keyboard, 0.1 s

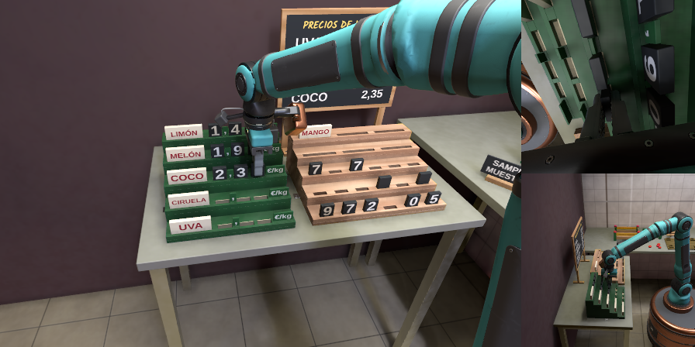R -1 463 694, -1 100 0, -18 0 98, 10. Camera 526, 1 57 82, 100 -2 0

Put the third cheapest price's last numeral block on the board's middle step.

> z16
